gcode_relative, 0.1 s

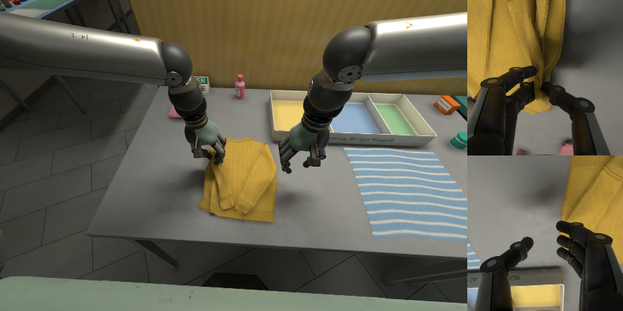R 461 -160 109, -1 0 -100, 0 100 0, 34, tips 0 -27 145, 23 25 147, 0 25 147, -23 25 146. L 508 97 65, 2 -14 -99, 0 99 -14, 0, tips 0 4 142, 23 -21 147, 0 -12 150, -23 -21 146. Base. Head 3 52. Camera 130 4 558, 61 3 -79, 5 -100 0

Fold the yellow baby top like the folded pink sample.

T1 G91 G1 X0.0 Y0.0 Z0.0 A0.0 B0.0 C0.0 S34.7
T2 G91 G1 X-0.2 Y5.7 Z-4.3 A-1.1 B-0.1 C0.0 S0.0
